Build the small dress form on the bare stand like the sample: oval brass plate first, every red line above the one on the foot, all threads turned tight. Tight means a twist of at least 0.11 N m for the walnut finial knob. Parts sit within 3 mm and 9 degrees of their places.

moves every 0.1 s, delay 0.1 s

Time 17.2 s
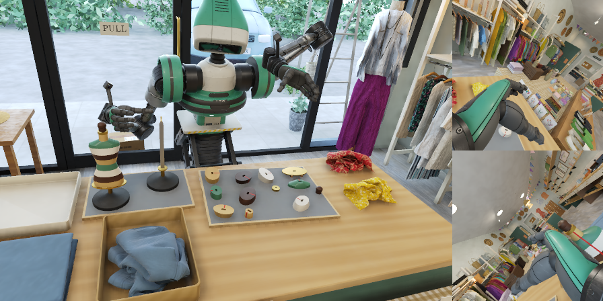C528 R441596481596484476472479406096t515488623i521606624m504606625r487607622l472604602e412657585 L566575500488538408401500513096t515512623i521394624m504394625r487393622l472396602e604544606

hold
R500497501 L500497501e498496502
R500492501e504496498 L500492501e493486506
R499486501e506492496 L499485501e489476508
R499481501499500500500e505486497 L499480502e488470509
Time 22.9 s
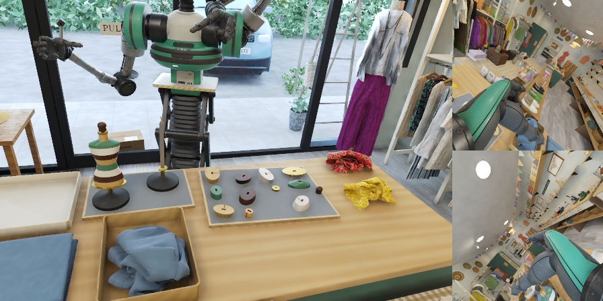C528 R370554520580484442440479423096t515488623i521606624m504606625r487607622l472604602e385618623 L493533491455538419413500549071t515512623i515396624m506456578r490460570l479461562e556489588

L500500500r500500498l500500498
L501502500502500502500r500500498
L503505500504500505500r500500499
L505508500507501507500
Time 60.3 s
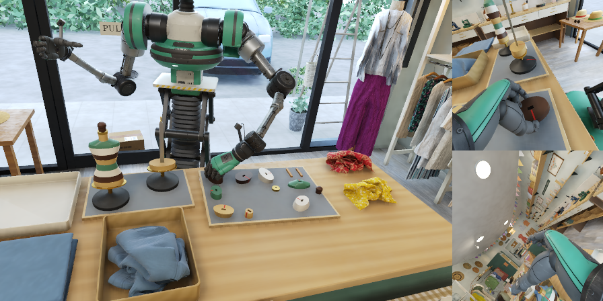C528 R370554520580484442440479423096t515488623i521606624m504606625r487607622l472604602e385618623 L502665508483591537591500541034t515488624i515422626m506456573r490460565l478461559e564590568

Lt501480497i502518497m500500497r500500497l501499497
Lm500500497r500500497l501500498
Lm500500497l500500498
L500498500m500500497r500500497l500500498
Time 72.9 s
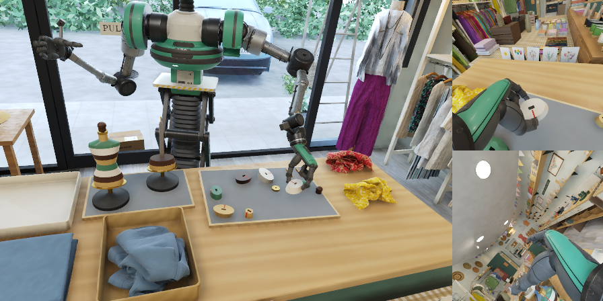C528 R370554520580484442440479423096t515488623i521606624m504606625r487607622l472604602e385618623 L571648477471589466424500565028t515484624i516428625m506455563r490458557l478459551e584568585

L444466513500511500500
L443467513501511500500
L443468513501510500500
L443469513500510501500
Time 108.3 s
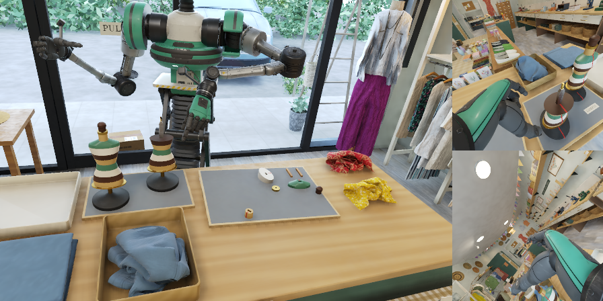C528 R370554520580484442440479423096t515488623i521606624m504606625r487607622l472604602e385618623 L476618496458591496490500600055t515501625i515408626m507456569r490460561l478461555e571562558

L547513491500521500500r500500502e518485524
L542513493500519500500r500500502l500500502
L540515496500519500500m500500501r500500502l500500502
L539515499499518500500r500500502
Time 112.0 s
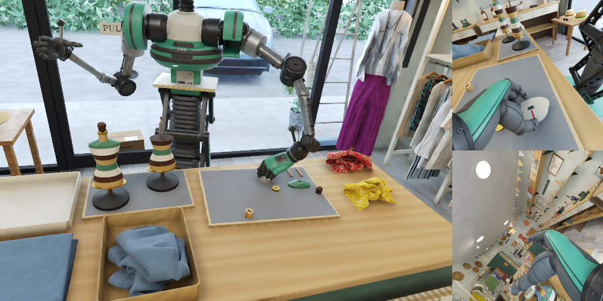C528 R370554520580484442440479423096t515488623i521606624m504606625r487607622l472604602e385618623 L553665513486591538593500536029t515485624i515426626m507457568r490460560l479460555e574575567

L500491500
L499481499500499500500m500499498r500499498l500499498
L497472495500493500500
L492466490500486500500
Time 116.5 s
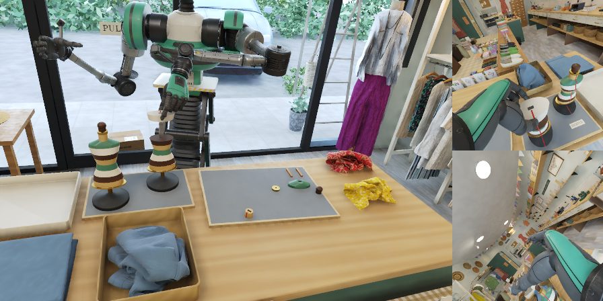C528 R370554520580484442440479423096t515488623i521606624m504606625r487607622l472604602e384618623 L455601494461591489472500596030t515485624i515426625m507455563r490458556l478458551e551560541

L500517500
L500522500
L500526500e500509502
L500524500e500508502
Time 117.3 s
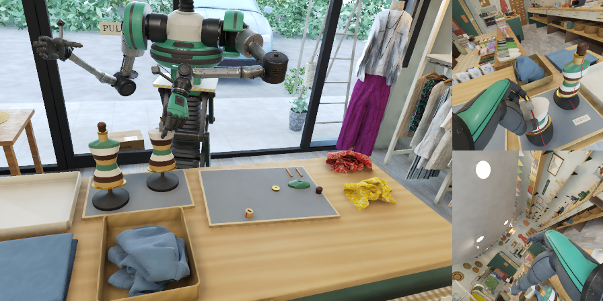C528 R370554520580484442440479423096t515488623i521606624m504606625r487607622l472604602e385618623 L455618494461591489472500596030t515485624i515426625m507455563r490458556l478458551e550566542

Lt502482497r500499500
hold
hold
Lt501483497i501515497
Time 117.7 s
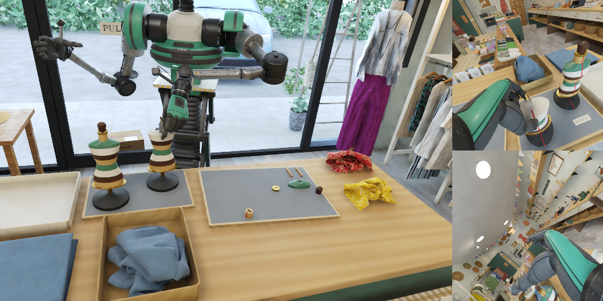C528 R370554520580484442440479423096t515488623i521606624m504606625r487607622l472604602e385618623 L455618494461591488472500596030t516485625i515426625m507455563r490457556l478458551e550567542

Lt500492500i500503501m500501501
Lt500506502i500486502m500501505r500501502l500501501
Lt500520500i500473499m500500506r500502506l500501503
Lt500525498i501475498m500499507r500502508l501502506
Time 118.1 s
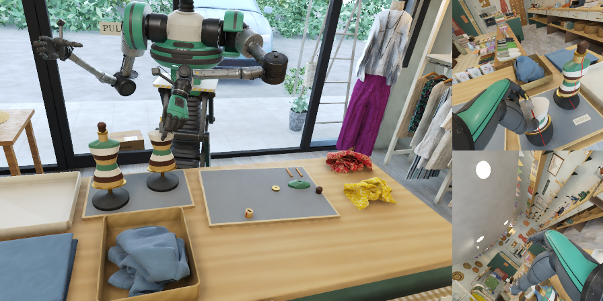C528 R370554520580484442440479423096t515488623i521606624m504606625r487607622l472604602e385618623 L455618495461591488472500596036t516488626i515418627m507456566r490458557l478459551e550567542

L500500500i501484497m500500506l501502507
Lt499510498i500493498r500500505
Li500497499m500501503r500500502
Ll500500501
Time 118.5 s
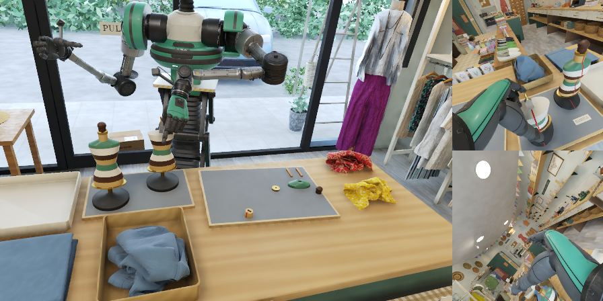C528 R370554520580484442440479423096t515488623i521606624m504606625r487607622l472604602e385618623 L455619494461591489472500596070t515511623i515397625m507456573r490460566l479461559e550567542

Lt500497501i500501500
L505497501t501490501i500507501
L512493503t501489501i500511501
L518488505t500489500i500514496
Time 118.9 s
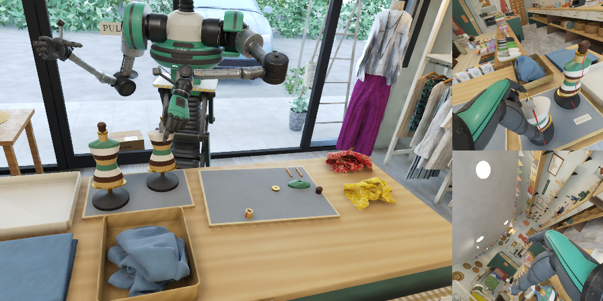C528 R370554520580484442440479423096t515488623i521606624m504606625r487607622l472604602e385618623 L457618495461591489472500596062t515505625i515401625m507456574r490460566l478461559e551567542

L523485507t500491496i500512492
L529486504500501500500t500493495i500506494
L535490500500502499500t500495493i500502496e530486520
L543497494500504498500t500497498i500501500
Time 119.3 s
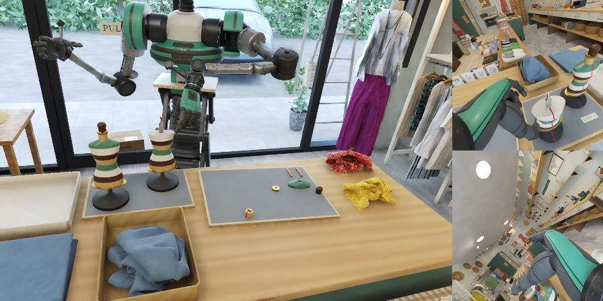C528 R370554520580484442440479423096t515488623i521606624m504606625r487607622l472604602e385618623 L468612497461591489472500596043t516493621i515415618m507456574r490460566l478461559e561564548

L553505489501504498500t500493501i500508498m500500498r500500499l501500499
L559512486501504498500t499499498i500500499m499500500r500500501l501500501
L562515486500504498500r500500501
L562518488500505498500t500503497m500500501l500500501
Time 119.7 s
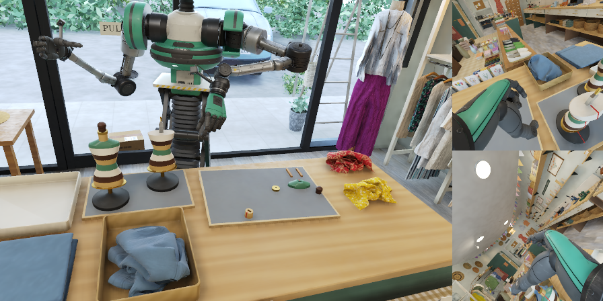C528 R370554520580484442440479423096t515488623i521606624m504606625r487607622l472604602e385618623 L491615493463593492478500598037t515489618i515418617m506456574r490460566l479461559e575559562

L562519490500505498500
L561521493500504498500
L561522496500504498500
L561524498501504498500
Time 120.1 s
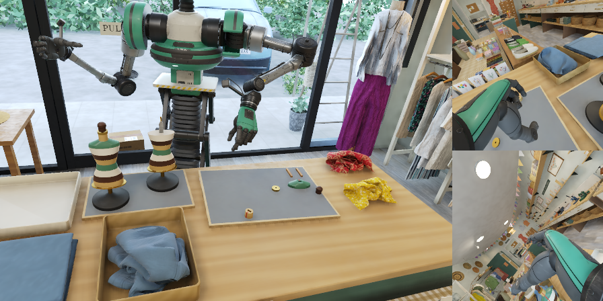C528 R370554520580484442440479423096t515488623i521606624m504606625r487607622l472604602e385618623 L518624489465593495485500599040t515491616i515415617m506456574r490460567l479461560e584557577

L561524500500504498500
L560526504500504497500
L559527507500504497500
L557527510500504498500
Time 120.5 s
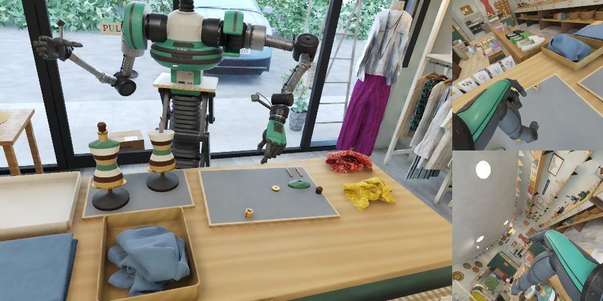C528 R370554520580484442440479423096t515488623i521606624m504606625r487607622l472604602e385618623 L544635491468595497491500600041t515491616i515415617m506456574r490460567l479461560e587555587

L555527513500505498500
L552527515500505497500
L549527517500504497500
L544527517500504498500
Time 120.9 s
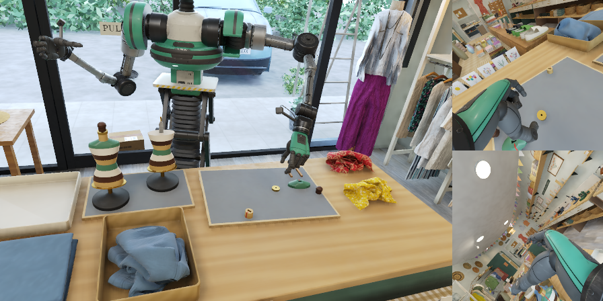C528 R370554520580484442440479423096t515488623i521606624m504606625r487607622l472604602e385618623 L567647497470596499498500600041t515491616i515415617m506456574r490460567l479461560e588555591

L538525516500504499500
L529522513499503499500
L519517508
L511511504
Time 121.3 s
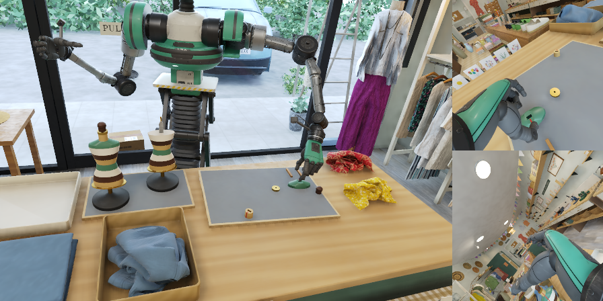C528 R370554520580484442440479423096t515488623i521606624m504606625r487607622l472604602e385618623 L583657504472596500502500600041t515491616i515415617m506456574r490460567l479461560e588557590

L505505501
hold
hold
L499509501
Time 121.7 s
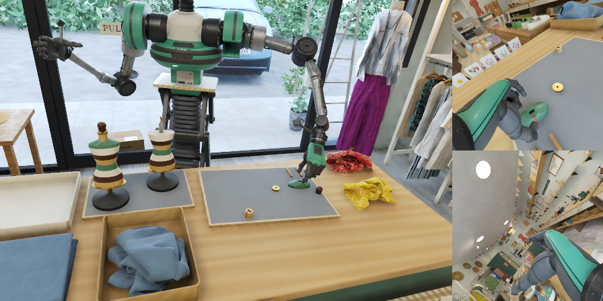C528 R370554520580484442440479423096t515488623i521606624m504606625r487607622l472604602e385618623 L585659504472596500502500600041t515491616i515415617m506456574r490460567l479461560e587559589

L500518501
L500521500
L500518500e496514497
L500510501e498510500
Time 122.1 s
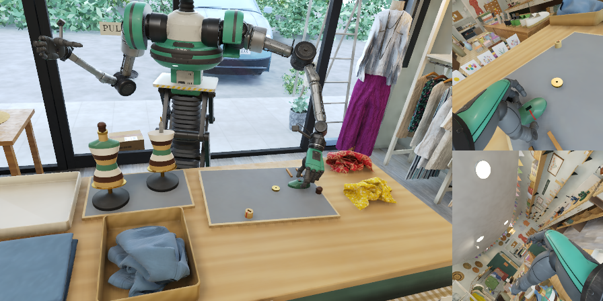C528 R370554520580484442440479423096t515488623i521606624m504606625r487607622l472604602e385618623 L585666504472596500502500600041t515491616i515415617m506456574r490460567l479461560e586563587

L500503501
L500499500500500499500
hold
hold
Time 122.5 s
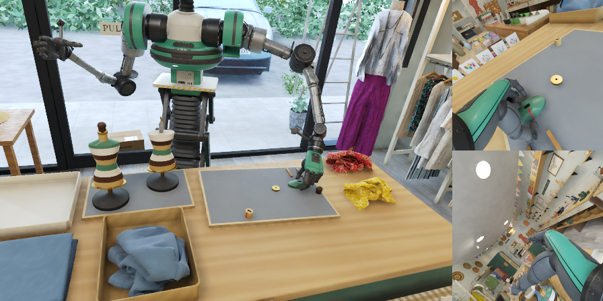C528 R370554520580484442440479423096t515488623i521606624m504606625r487607622l472604602e385618623 L585668505473596500502500600041t515491616i515415617m506456574r490460567l479461560e586565587

L500502500t500497496i500503496
L500504500t501491490i501508491
L500504500t501488491i501512492
L500503500t501490494i501511495
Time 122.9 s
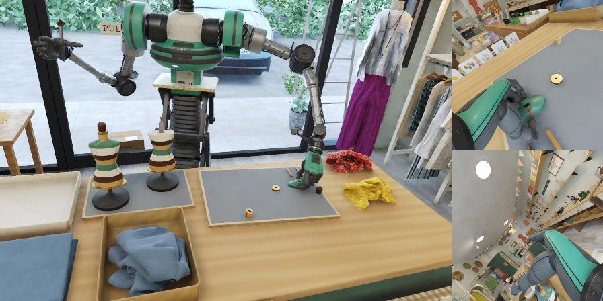C528 R370554520580484442440479423096t515488623i521606624m504606625r487607622l472604602e385618623 L585669504473596500502500600031t516485610i516422610m506456574r490460567l479461560e586566587

L500502500t501491498i501509499
Lt500497499i500501499r500500499
L499502500t500498499i501504498m500500499r500500498l500500499
Lt500494498i501507497m500500497r500500497l501500497
Lt500493498i501509497m500500497r500500497
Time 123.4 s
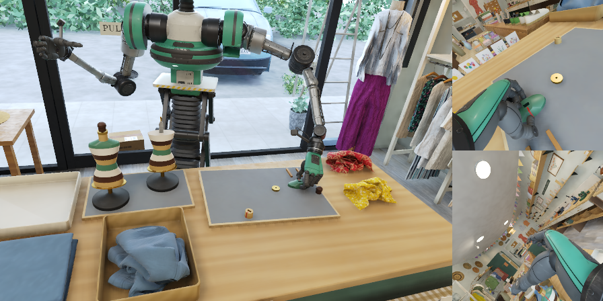C528 R370554520580484442440479423096t515488623i521606624m504606625r487607622l472604602e385618623 L585670504473596500502500600025t517481607i517427608m506456573r490460565l479461559e585566586

Lm500500497r500500497l501499497
L499500500m500500497r500500497l501500497
L499493501m500500497r500500497l500500498e502497505
L499484499m500500497r500500497l500500498e504492508
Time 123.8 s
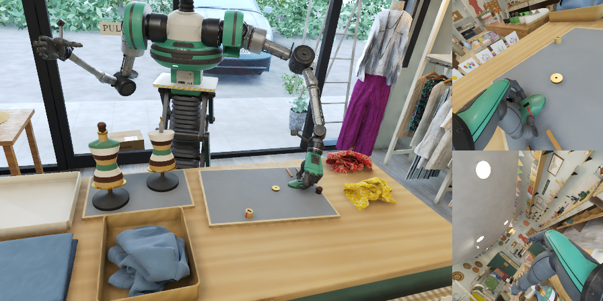C528 R370554520580484442440479423096t515488623i521606624m504606625r487607622l472604602e385618623 L585670504473596501502500600025t517481607i516427608m506456569r490460562l479461555e585566586

L498475494500499500500
L492472487m500500497r500499497l500499498
L483470476500499500500
L473471466500498501500m500500497r500499498l500499498
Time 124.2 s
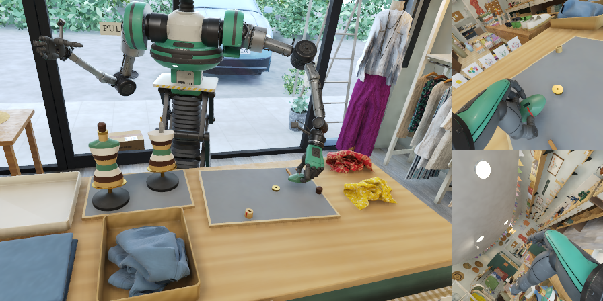C528 R370554520580484442440479423096t515488623i521606624m504606625r487607622l472604602e385618623 L582659500473596500501500600025t517481607i516427608m506456566r490459558l479460553e587562589

L464470461500498501500
L457470462500498500500m500499498r500499499l500499499
L451470468500497500500
L448470474500497500500
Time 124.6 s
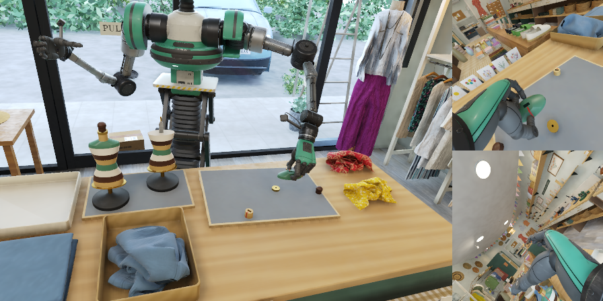C528 R370554520580484442440479423096t515488623i521606624m504606625r487607622l472604602e385618623 L566647484472596499498500600025t517481607i516427608m506455563r490458557l478459551e586561583

L446469481r499499499l500499499
L443469487500498500500
L442470494500497500500
L442470499500497500500
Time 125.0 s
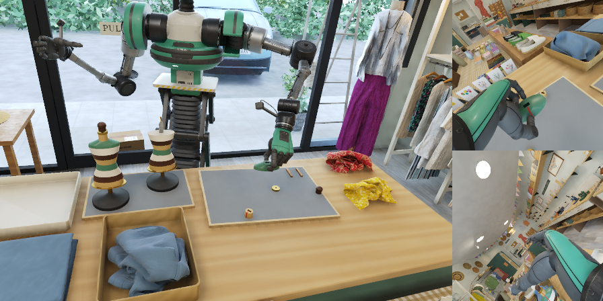C528 R370554520580484442440479423096t515488623i521606624m504606625r487607622l472604602e385618623 L542634476473596499495500600025t517481607i516427608m506455563r490457556l478458551e584560577

L442470505500498500500
L442471511500498500500e493499486
L442471515500498501500e492499485
L443472518e490498482
